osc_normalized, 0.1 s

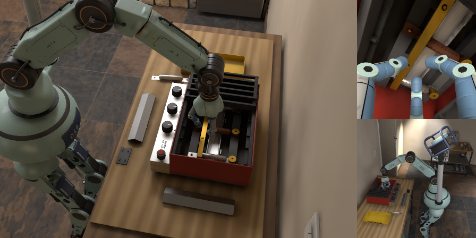R 573 21 968, 0 0 -100, 100 0 0, 31, tips 0 -23 147, 20 12 147, -21 12 147. Base. Camera 634 -758 1954, -12 62 -77, 98 20 0

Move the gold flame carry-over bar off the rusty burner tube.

[0.000, 0.000, -0.055, 0.000, 0.000, -0.006, 0.57, 0.000, 0.000, 0.000, 0.000, 0.000, 0.000, 0.000, 0.000, 0.000, 0.000, 0.000, 0.000]
